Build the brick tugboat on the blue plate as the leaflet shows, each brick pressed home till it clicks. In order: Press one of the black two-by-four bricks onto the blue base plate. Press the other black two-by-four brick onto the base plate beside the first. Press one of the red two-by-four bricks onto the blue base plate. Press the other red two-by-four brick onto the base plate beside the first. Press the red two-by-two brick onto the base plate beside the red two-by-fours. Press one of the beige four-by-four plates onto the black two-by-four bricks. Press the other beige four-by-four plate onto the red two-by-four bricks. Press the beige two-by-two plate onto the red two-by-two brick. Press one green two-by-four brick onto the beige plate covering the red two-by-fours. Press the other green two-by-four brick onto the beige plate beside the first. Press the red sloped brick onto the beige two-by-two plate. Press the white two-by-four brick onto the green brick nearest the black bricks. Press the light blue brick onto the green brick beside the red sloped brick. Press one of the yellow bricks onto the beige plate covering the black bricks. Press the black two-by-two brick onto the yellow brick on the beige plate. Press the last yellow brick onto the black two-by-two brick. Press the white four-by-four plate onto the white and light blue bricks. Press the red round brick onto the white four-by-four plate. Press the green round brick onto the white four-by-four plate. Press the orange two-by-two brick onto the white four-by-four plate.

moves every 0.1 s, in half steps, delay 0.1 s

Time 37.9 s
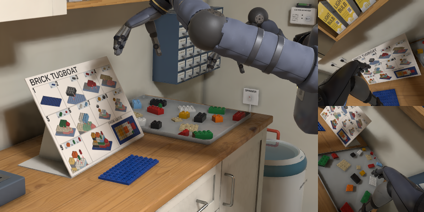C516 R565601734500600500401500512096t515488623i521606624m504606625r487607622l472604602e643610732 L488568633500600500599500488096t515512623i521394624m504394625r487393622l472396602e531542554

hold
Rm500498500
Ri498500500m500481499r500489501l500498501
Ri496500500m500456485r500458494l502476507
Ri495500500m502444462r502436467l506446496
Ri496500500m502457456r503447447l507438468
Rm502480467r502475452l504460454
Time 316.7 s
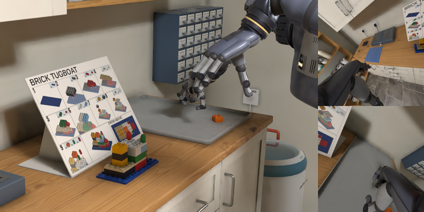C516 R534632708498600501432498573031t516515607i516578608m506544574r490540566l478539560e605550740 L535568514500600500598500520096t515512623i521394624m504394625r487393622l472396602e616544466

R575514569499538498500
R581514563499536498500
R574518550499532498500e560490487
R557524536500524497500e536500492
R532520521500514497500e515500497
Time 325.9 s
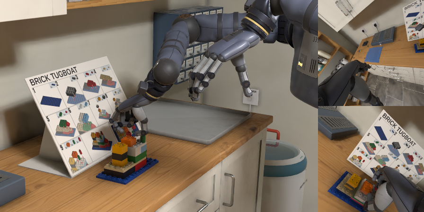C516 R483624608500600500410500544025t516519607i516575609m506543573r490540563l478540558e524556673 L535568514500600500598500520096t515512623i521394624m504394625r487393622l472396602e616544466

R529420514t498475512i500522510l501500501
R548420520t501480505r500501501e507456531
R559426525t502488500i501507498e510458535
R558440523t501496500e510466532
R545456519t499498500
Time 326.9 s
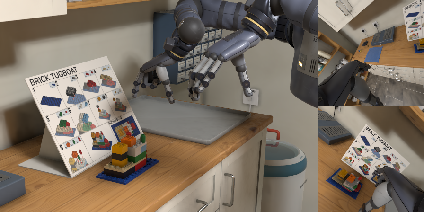C516 R499598614500600499410500544072t515488623i515605623m506544574r490540566l479540559e527543684 L535568514500600500598500520096t515512623i521394624m504394625r487393622l472396602e616544466

hold
hold
hold
hold
hold
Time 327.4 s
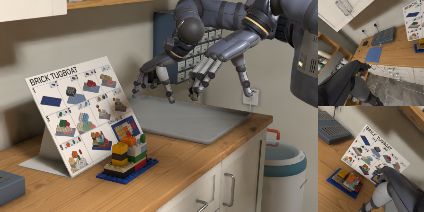C516 R499598614500600500410500544072t515488623i515605623m506544574r490540566l479540559e527543684 L535568514500600500598500520096t515512623i521394624m504394625r487393622l472396602e616544466

hold
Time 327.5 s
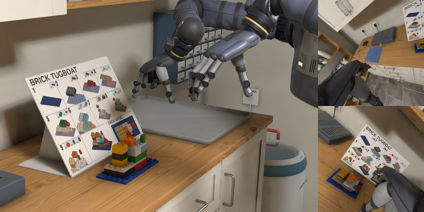C516 R499598614500600500410500544072t515488623i515605623m506544574r490540566l479540559e527543684 L535568514500600500598500520096t515512623i521394624m504394625r487393622l472396602e616544466

hold
hold
hold
hold
hold
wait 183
done
